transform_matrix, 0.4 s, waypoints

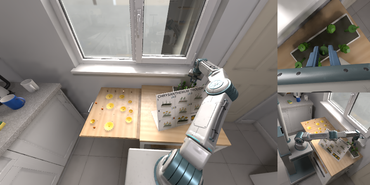R 743 -313 182, 24 -18 -95, -56 -83 1, 23. Base. Head 3 46. Camera 4 154 769, 70 3 -72, 5 -100 0
matrix: 0.789 -0.565 0.242 0.743 -0.536 -0.825 -0.176 -0.313 0.299 0.010 -0.954 0.182; gripper: 0.023
base: 0.000 0.000 0.000
head: 0.049 0.798

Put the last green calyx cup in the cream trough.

matrix: 0.789 -0.565 0.241 0.744 -0.536 -0.825 -0.176 -0.313 0.299 0.010 -0.954 0.170; gripper: 0.000
head: 0.053 0.799
